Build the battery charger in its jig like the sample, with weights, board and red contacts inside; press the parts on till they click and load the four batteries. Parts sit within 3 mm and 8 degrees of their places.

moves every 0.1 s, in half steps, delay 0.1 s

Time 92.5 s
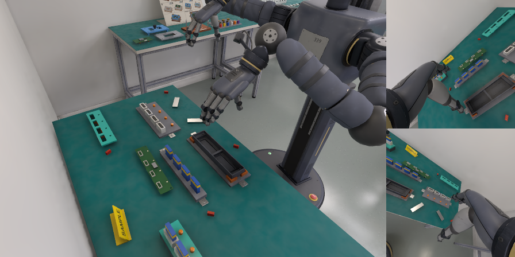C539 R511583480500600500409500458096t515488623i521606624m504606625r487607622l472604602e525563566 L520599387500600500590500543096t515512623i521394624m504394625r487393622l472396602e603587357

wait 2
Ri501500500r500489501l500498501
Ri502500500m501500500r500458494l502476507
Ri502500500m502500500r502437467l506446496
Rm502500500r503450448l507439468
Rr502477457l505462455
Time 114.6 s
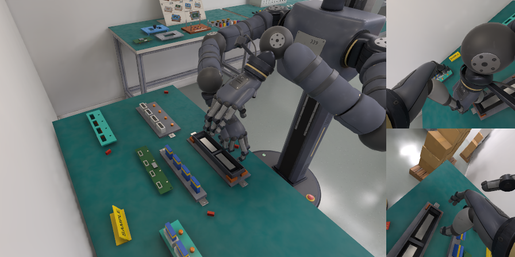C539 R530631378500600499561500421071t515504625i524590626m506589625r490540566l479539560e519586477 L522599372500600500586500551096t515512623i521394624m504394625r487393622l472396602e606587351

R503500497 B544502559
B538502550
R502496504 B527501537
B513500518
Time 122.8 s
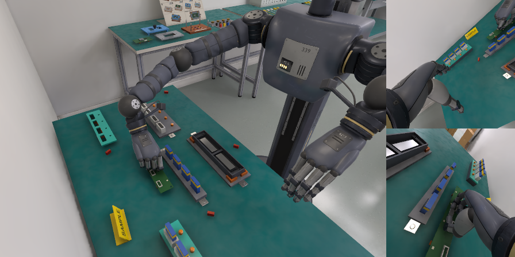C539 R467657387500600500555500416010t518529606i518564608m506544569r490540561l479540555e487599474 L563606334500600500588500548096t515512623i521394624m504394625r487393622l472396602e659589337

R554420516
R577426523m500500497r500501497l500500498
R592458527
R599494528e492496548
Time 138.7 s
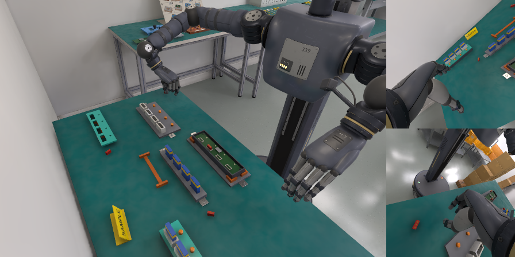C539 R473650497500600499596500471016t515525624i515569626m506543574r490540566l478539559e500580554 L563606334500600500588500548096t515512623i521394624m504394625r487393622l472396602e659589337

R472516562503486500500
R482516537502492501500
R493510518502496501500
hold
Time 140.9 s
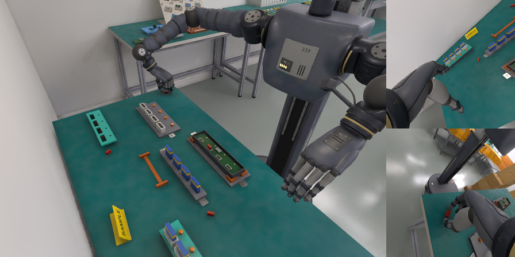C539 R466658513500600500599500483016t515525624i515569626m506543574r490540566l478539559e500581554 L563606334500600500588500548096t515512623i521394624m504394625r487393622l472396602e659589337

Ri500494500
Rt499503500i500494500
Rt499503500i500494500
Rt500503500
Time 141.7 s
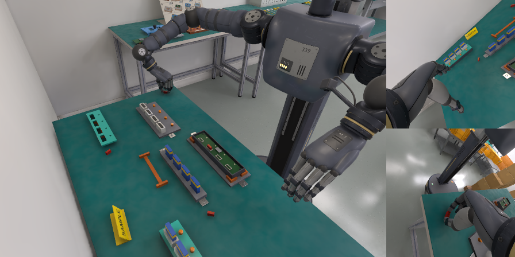C539 R466658513500600500599500483008t515529624i516560625m506544574r490540565l479539559e500581554 L563606334500600500588500548096t515512623i521394624m504394625r487393622l472396602e659589337

R504468493500502500500m500500497r500500497
R509472479500504500500m500500497r500500497l500500498
R520478457500510500500
R530480429500518500500t500507498m500500497r500500497l500500498
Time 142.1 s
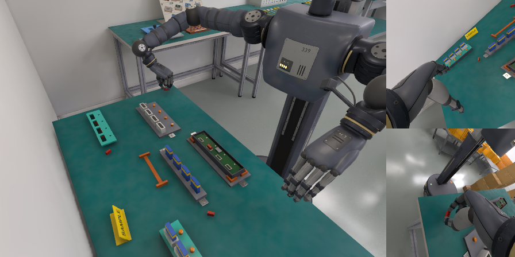C539 R467652511500600500598500481007t515530624i516560625m506544569r490540561l479540556e501580555 L563606334500600500588500548096t515512623i521394624m504394625r487393622l472396602e659589337

R540484408500522500500
R545488399498524499500
R546490395498526499500t501508498m500500497r500501499l500501499e483502483
R547492393498528499500e482504477
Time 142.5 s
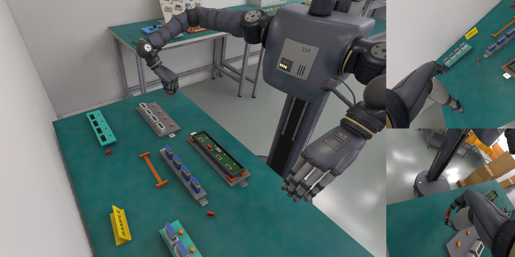C539 R475649492500600500594501466007t515530624i516560625m507544567r490540559l479540554e500581554 L563606334500600500588500548096t515512623i521394624m504394625r487393622l472396602e659589337

R544490394500526500500
R546494395500526500500r499501499l500501499
R547492393497526500500
R547492393497526500500
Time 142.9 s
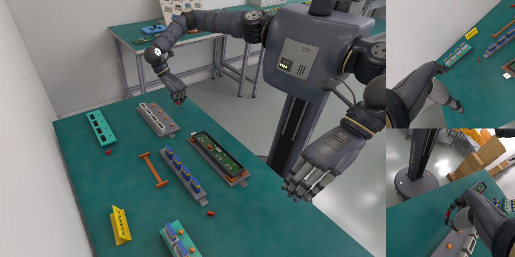C539 R485647469500600501586501448007t515530624i516560625m507544564r490541558l478541553e495583547 L563606334500600500588500548096t515512623i521394624m504394625r487393622l472396602e659588337

R547490393498526499500
R544492394500526500500
R544492394499528502500e471514434
R547492393499528502500e472510430
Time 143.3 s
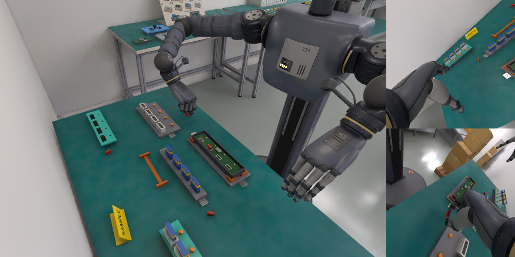C539 R496645446500600501574500433007t515530624i516560625m507544564r490542557l478542552e489588536 L563606334500600500588500548096t515512623i521394624m504394625r487393622l472396602e659588337

R544498401497524500500e476514428
R538512414497520500500e482516431
R527522434499516502500e488514443
R517526457499512502500
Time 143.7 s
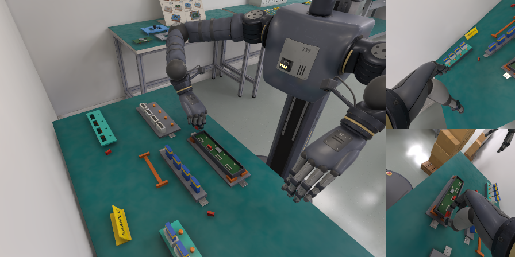C539 R505645424501600501560500420007t515530624i516560625m507544564r490542557l478542552e483591520 L563606334500600500588500548096t515512623i521394624m504394625r487393622l472396602e659588337

R509520476
R504510493
hold
hold
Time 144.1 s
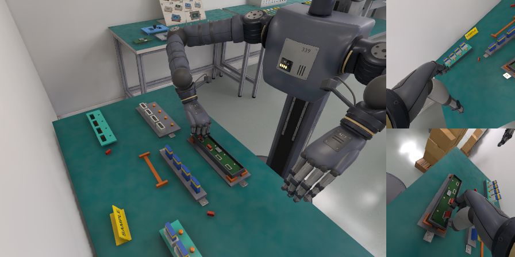C539 R508649418500600500556500417007t515530624i516560625m507544564r490542557l478542552e483593514 L563606334500600500588500548096t515512623i521394624m504394625r487393622l472396602e659589337

R500500500500502500500
hold
R500500500500500500500
hold
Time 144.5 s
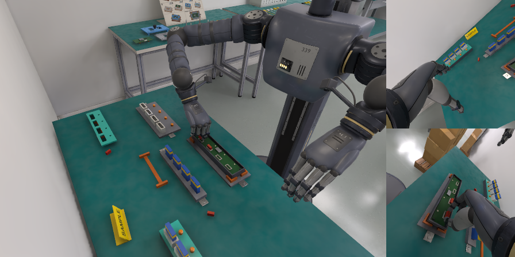C539 R508649418500600500556500417007t515530624i516560625m507544564r490542557l478542552e483593514 L563606334500600500588500548096t515512623i521394624m504394625r487393622l472396602e659589337

hold
R501502498
R501504498500502500500
R501504498
R500506500
R500508500
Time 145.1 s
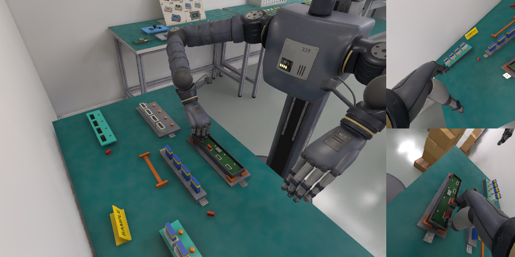C539 R508650417500600500555500416007t515530624i516560625m507544564r490542557l478542552e483593514 L563606334500600500588500548096t515512623i521394624m504394625r487393622l472396602e659589337

R500510500
hold
R500502500
hold
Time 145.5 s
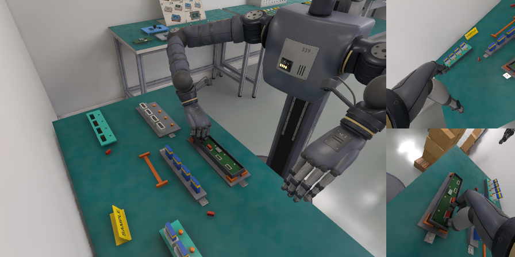C539 R508651417500600500555500416007t515530624i516560625m507544564r490542557l478542552e483594514 L563606334500600500588500548096t515512623i521394624m504394625r487393622l472396602e659589337

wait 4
R500498500t501504499i501496499
Rt501500500i500499500
R500498500t500498500i500501500
R500496500t499497500i499503500
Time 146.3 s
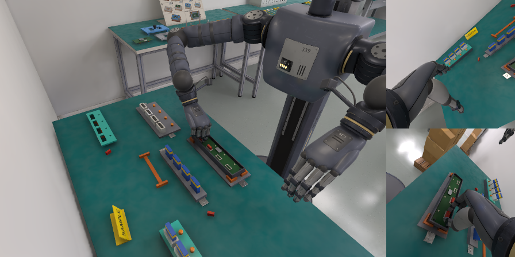C539 R508651417500600500555500416009t516529624i516561626m507544564r490542557l478542552e483594514 L563606334500600500588500548096t515512623i521394624m504394625r487393622l472396602e659589337

R500482500t499496500i499504500
R497468500t500496500i500507500m500500502r500500502l500500502
R484466500500506500500t500499500m500500504r500498503l500498504
R467472496500514500500r500499506l500499503
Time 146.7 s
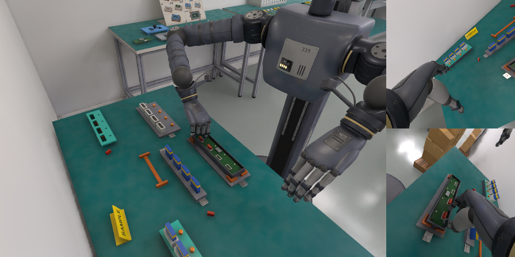C539 R508646417500600500554500416016t515524624i515567626m507544565r490541559l478541553e483592514 L563606334500600500588500548096t515512623i521394624m504394625r487393622l472396602e659589337

R431474489500526500500m500498505l501498503
R399472486500538500500m500498504r500500504l501499503
R382472485500544500500m500499504l501499503e497480503
R373476483500548500500r500500502e495478493
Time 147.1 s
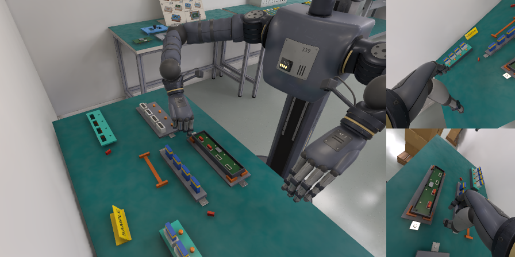C539 R491640415500600500534500406015t515525624i515569626m507542571r490540564l479539558e482590516 L563606334500600500588500548096t515512623i521394624m504394625r487393622l472396602e659589337

R372496482500548500500
R373518483500548503500m500501501l500500501
R373530483500548503500m500501501
R372532482499550502500m499501501
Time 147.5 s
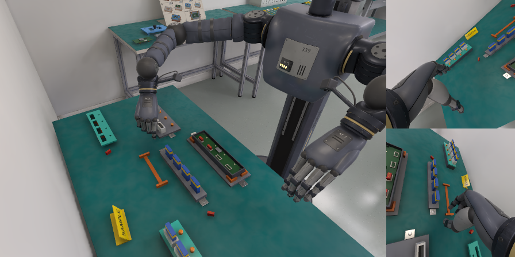C539 R462641411500600500498500400016t515525624i515569626m507543573r490540566l479539559e481588512 L563606334500600500588500548096t515512623i521394624m504394625r487393622l472396602e659588337

R373532483499550502500m499501501
R376530483500548503500
R389528483500542503500e499504432
R406528484500536503500
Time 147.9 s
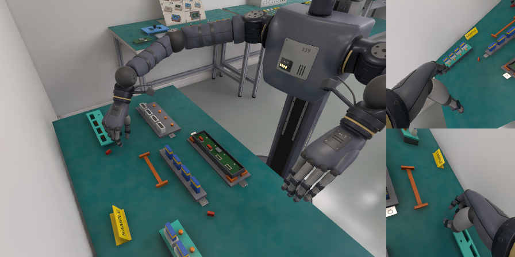C539 R435647408501600500462500407016t515525624i516569626m506544574r490540566l478539559e481591501 L563606334500600500588500548096t515512623i521394624m504394625r487393622l472396602e659588337

R435530490500526503500
R463530495500516503500
R481518497
hold
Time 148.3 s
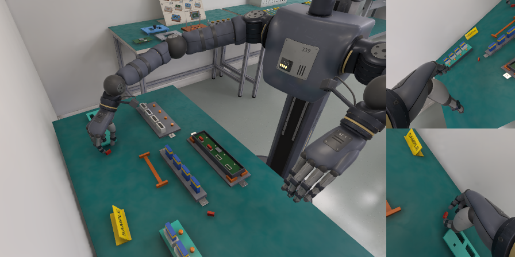C539 R422653406501600500447500415016t515525624i516569626m506544574r490540566l478539559e482592489 L563606334500600500588500548096t515512623i521394624m504394625r487393622l472396602e659588337

R501500498
hold
hold
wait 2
R500510500
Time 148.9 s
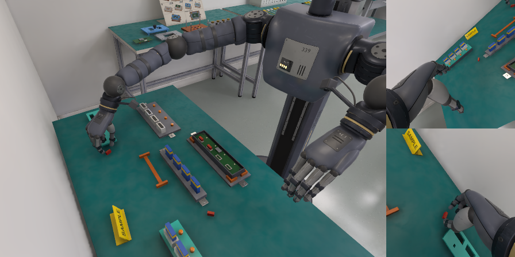C539 R422653406500600500447500415016t515525624i516569626m506544574r490540566l478539559e482593488 L563606334500600500588500548096t515512623i521394624m504394625r487393622l472396602e659588337

R499520502
R500522500
R500518500
hold
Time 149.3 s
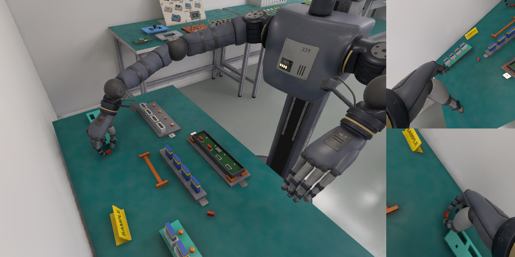C539 R422657406500600500447500415016t515525624i516569626m506544574r490540566l478539559e483594488 L563606334500600500588500548096t515512623i521394624m504394625r487393622l472396602e659588337

hold
hold
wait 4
Rt500505500i500494500
hold
